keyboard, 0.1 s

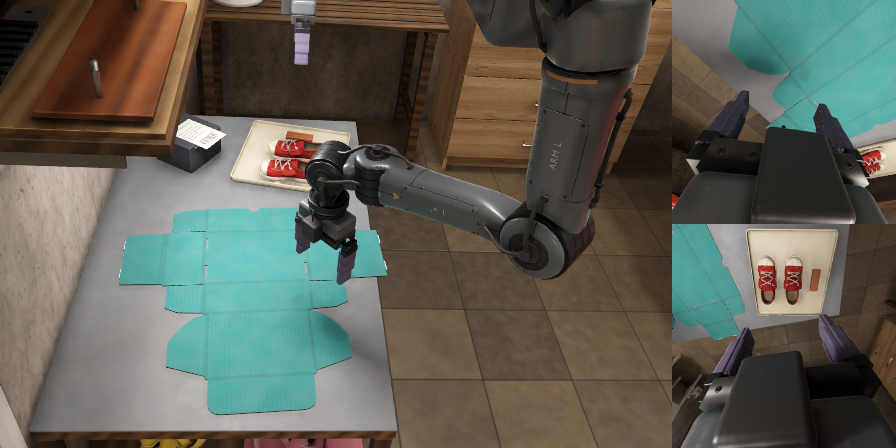R -25 648 1321, 0 100 0, -5 0 100, 94. L 42 825 846, 0 100 1, -71 0 70, 94. Base. Camera 964, 5 66 75, 100 -8 0

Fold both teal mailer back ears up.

L> d4 f3 s2 k1 q1
